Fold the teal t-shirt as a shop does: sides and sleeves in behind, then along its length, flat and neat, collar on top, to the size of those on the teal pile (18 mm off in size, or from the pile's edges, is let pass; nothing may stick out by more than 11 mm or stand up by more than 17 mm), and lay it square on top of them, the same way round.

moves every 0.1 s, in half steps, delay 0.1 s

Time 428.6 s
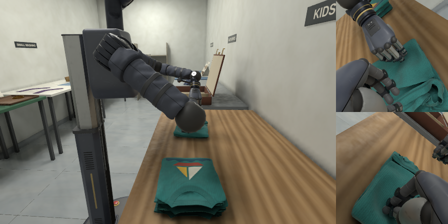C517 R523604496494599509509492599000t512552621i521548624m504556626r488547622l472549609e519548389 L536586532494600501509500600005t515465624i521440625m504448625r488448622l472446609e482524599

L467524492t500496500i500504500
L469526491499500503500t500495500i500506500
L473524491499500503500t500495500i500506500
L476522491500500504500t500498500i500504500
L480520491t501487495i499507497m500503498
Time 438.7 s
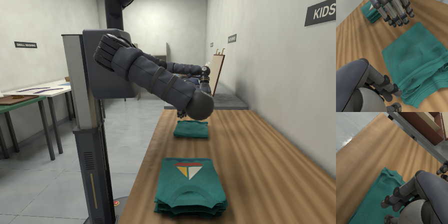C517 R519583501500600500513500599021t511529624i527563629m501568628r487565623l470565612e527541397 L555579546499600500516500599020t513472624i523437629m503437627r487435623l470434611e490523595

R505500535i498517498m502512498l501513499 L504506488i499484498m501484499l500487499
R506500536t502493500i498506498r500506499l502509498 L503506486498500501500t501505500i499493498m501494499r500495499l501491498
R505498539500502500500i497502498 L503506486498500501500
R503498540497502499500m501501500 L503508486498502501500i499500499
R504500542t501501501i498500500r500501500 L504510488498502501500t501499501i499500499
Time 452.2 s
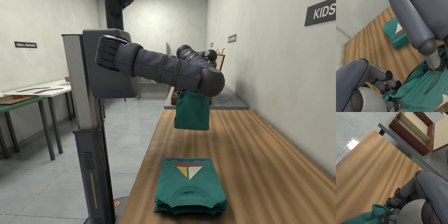C517 R520549500500600498510502600001t515535625i521551626m502549627r487547622l472549609e535523402 L553553496497600499510502599000t515460623i529446625m506443626r487451622l472449609e510515579

R499484482 L498484485503500501500
R498486485502498499500 L499486487
R498488489 L498490489
R499492494 L500494496502500499500
Rt505541479
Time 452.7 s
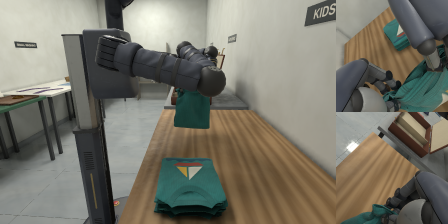C517 R520546497500600500509500600001t515535625i521551626m502549627r487547622l472549609e535522398 L553549493496600500510500600000t515460623i529446625m506443626r487451622l472449609e512513577

L500498500
hold
hold
hold
hold
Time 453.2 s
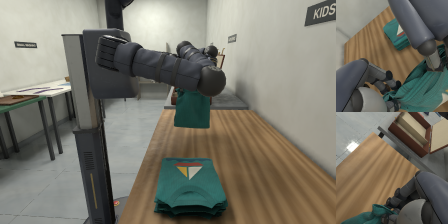C517 R520546497500600500509500600001t515535625i521551626m502549627r487547622l472549609e535522398 L553549493497600501510500600000t515460623i529446625m506443626r487451622l472449609e512513577

hold
hold
hold
hold
hold
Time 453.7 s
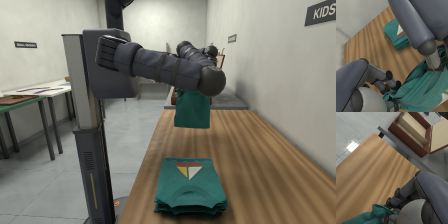C517 R520546497500600500509500600001t515535625i521551626m502549627r487547622l472549609e535522398 L553549493497600500510500600000t515460623i529446625m506443626r487451622l472449609e512513577

hold
hold
hold
R499492494 L498494497
R497486490 L498486492
R496480486 L496480486
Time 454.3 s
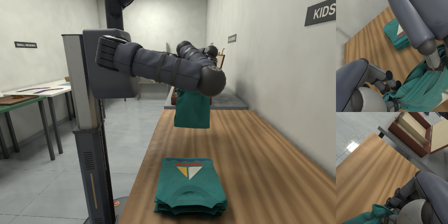C517 R520545496500600500509500600001t515535625i521551626m502549627r487547622l472549609e535522398 L553549493497600500510500600000t515460623i529446625m506443626r487451622l472449609e512513577

R497478483 L495478484
R496476481 L496476481
R493478481 L495476480
R494478478 L494478478
R494482475 L493482476
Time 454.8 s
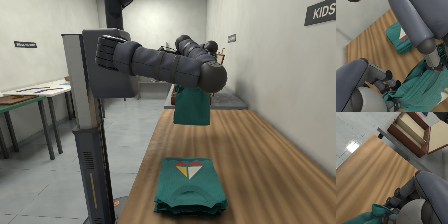C517 R519540492500600500509500600001t515535625i521551626m502549627r487547622l472549609e535519395 L552543488497600501510500600000t515460623i529446625m506443626r487451622l472449609e514510575

R492488472 L493486474
R491490470 L492490472
R491492470 L492492472500498500500
R491494470 L491494470e511486484
R490494468 L491494470e510490485
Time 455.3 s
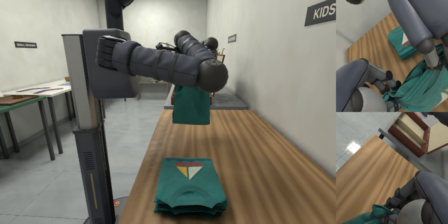C517 R516536484500600500509500600001t515535625i521551626m502549627r487547622l472549609e533517386 L550539481497600501509500600000t515460623i529446625m506443626r487451622l472449609e517508570

R490494468500498500500 L491494470e510496482
R490496468 L490494468e510494482
R491498470 L490496471500498500500
R491498473 L491498473
R492498475 L493500476
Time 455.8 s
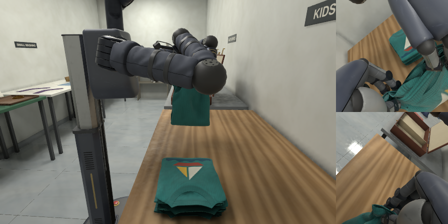C517 R514535475500600500508500600000t515535625i521551626m502549627r487547622l472549609e529516378 L547538473497600501508500600000t515460623i529446625m506443626r487451622l472449609e520506565

R492498479 L494498478
R494500483 L494498483
R497500490 L497500490
L498500497
hold
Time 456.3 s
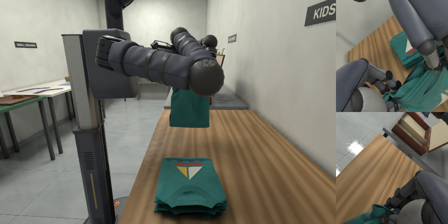C517 R513535471500600500508500600000t515535625i521551626m502549627r487547622l472549609e526516374 L546538468497600501508500600000t515460623i529446625m506443626r487451622l472449609e521506563

R500500500
hold
hold
R498498501500498500500
L499500503 B500500498
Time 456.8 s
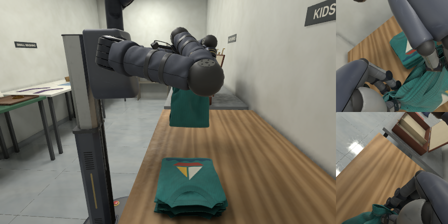C517 R513535471500600500508500600000t515535625i521551626m502549627r487547622l472549609e526516374 L546538468497600500508500600000t515460623i529446625m506443626r487451622l472449609e521506563

R499500503 L500500504500498500500 B500500496
B500500495
R499500503 L499500503 B500500494
R500500504500498500500 L499500505 B500500493
R499500505 L499500510500498500500 B500500492
